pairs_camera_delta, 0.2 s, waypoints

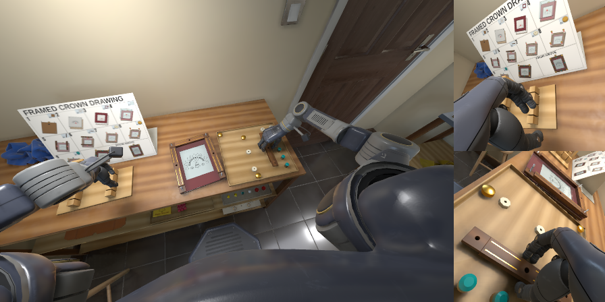R 213 -17 780, 0 54 84, -98 18 -11, 37, tips 15 21 125, 24 73 125, 6 73 126, -10 41 66, -21 39 60. L -378 90 496, 0 54 84, 68 62 -39, 35, tips 15 -22 124, 24 -71 125, 7 -72 125, -10 -40 66, -21 -39 60. Base. Head -13 57. Camera 1467, 0 -54 -84

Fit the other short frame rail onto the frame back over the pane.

R: position x=+0 y=+0 z=+0 grip=-9 thumb thumb_x=+0 thumb_y=+5 thumb_z=+0 index index_x=+0 index_y=-5 index_z=+0 middle middle_x=+0 middle_y=-6 middle_z=+0 ring ring_x=+0 ring_y=+0 ring_z=+0 little little_x=+0 little_y=+0 little_z=+0 | L: position x=+0 y=+0 z=+0 grip=+1 thumb thumb_x=+0 thumb_y=+0 thumb_z=+0 index index_x=+0 index_y=+0 index_z=+0 middle middle_x=+0 middle_y=-1 middle_z=+0 little little_x=+0 little_y=+0 little_z=-1 | base forward=+0 left=+0 turn_left=+0.0 | head pan=+0.1 tilt=+0.0
